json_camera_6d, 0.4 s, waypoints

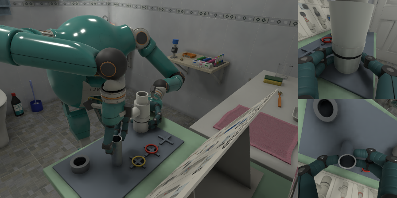R -91 127 558, -3 87 49, 20 -47 86, 26, tips 0 -24 129, 12 20 130, -12 20 130. L -26 85 738, -34 60 -73, -94 -20 27, 50, tips 0 34 145, 12 -33 146, -12 -34 146. Camera 1254, 4 -88 -47
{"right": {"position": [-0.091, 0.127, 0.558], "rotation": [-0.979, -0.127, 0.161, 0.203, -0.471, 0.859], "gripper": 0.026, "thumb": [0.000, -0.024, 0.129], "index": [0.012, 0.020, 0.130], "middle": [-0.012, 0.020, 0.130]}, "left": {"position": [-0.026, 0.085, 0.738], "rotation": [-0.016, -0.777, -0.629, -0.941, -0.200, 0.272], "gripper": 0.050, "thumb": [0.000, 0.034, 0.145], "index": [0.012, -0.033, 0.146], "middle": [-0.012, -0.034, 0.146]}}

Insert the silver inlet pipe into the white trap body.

{"right": {"position": [-0.091, 0.121, 0.556], "rotation": [-0.979, -0.128, 0.162, 0.203, -0.470, 0.859], "gripper": 0.010, "thumb": [0.000, -0.017, 0.126], "index": [0.012, 0.015, 0.128], "middle": [-0.012, 0.016, 0.129]}, "left": {"position": [-0.025, 0.085, 0.738], "rotation": [-0.017, -0.773, -0.634, -0.943, -0.198, 0.267], "gripper": 0.036, "thumb": [0.000, 0.000, 0.134], "index": [0.012, -0.006, 0.138], "middle": [-0.012, -0.005, 0.137]}}
